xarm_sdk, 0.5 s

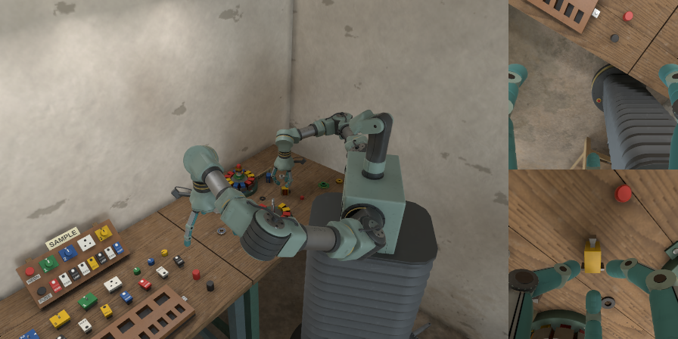R 374 -441 75, 0 0 -100, 27 96 0, 33, tips 0 -24 147, 21 12 147, -22 13 147. L 489 261 381, 0 0 -100, 50 -86 0, 142, tips 0 82 147, 71 -41 147, -71 -41 147. Base. Camera 145 1078 1159, 20 -81 -55, -97 -23 -2
right.set_servo_cartesian([374.0, -440.7, 75.5, 180.0, -0.2, 164.2])
right.set_gripper_position(200)
right.move_thumb(0.0, -24.4, 146.8)
right.move_index(21.3, 12.1, 146.5)
right.move_middle(-21.8, 12.9, 146.6)
left.set_servo_cartesian([489.4, 261.3, 380.6, 179.9, 0.2, 30.2])
left.set_gripper_position(850)
left.move_thumb(0.0, 82.0, 146.6)
left.move_index(71.1, -41.0, 146.5)
left.move_middle(-71.1, -41.0, 146.5)
base.move(0.0, 0.0, 0.0)

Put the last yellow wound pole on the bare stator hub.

right.set_servo_cartesian([374.4, -439.8, 45.9, 180.2, 0.2, 164.6])
right.set_gripper_position(136)
right.move_thumb(0.0, -18.7, 146.8)
right.move_index(17.3, 9.6, 146.5)
right.move_middle(-17.1, 9.6, 146.4)
left.set_servo_cartesian([489.6, 261.2, 380.5, 179.9, 0.2, 30.2])
base.move(0.0, 0.1, 0.0)
